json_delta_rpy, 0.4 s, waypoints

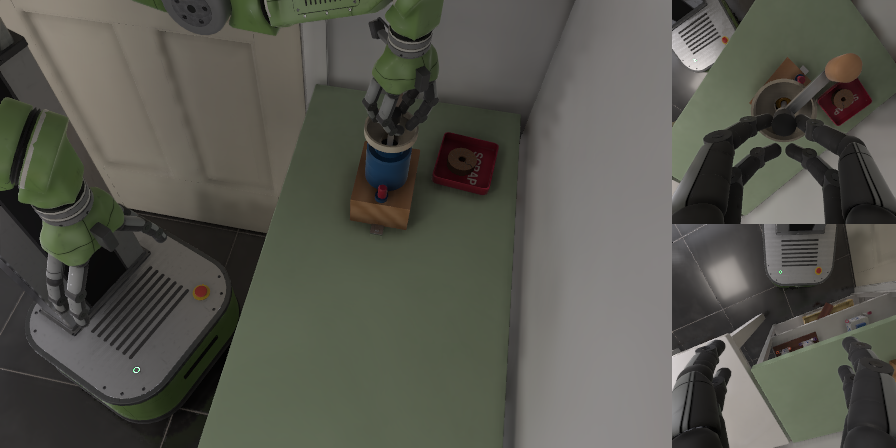R 373 -108 236, 0 0 -100, 0 100 0, 126, tips 18 -74 147, 18 74 147, -18 74 147, -18 -74 147. L 566 336 230, 0 0 -100, 48 88 0, 22, tips 19 19 147, 18 -20 147, -18 -10 144, -18 10 144. Base. Camera 824 -256 918, -29 45 -84, 85 53 0

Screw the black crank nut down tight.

{"right": {"position": {"x": 0.3, "y": -0.1, "z": -0.1}, "rotation": {"roll": 0.0, "pitch": -0.1, "yaw": 0.0}}, "left": {"position": {"x": -12.6, "y": -9.3, "z": 0.4}, "rotation": {"roll": -0.2, "pitch": -0.1, "yaw": -54.6}, "grip": 0.06, "thumb": {"thumb_x": -0.5, "thumb_y": -7.2, "thumb_z": -2.4}, "index": {"index_x": 0.0, "index_y": 11.0, "index_z": -3.6}, "middle": {"middle_x": 0.0, "middle_y": 0.1, "middle_z": 0.0}, "ring": {"ring_x": 0.0, "ring_y": -0.5, "ring_z": -0.2}}}
